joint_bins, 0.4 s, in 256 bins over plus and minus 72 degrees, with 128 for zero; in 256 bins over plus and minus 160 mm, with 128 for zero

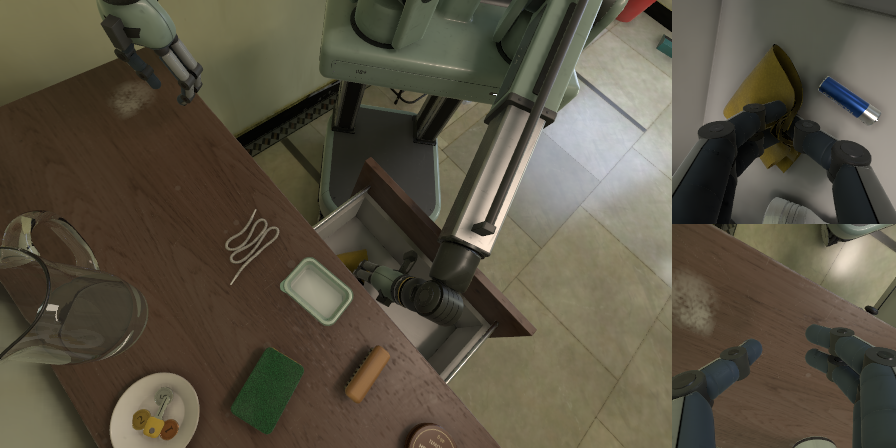R joints 50 110 85 1 -110 -125, 357 -529 335, 0 2 -100, 26 97 2, 36, tips 0 -27 146, 12 26 146, -12 26 146. L joints -21 76 235 25 -89 -101, 558 -139 36, -35 -32 -88, 40 80 -45, 0, tips 0 7 147, 12 -6 148, -12 -7 147. Torso joints 477. Camera 726 -295 759, -37 10 -92, -7 99 14

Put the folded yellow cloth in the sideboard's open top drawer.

128 128 128 128 128 128 73 128 128 128 128 128 128 128 128 128 131 127 130 131 126 125 1 128 128 128 128 128 128 128 128 128 128
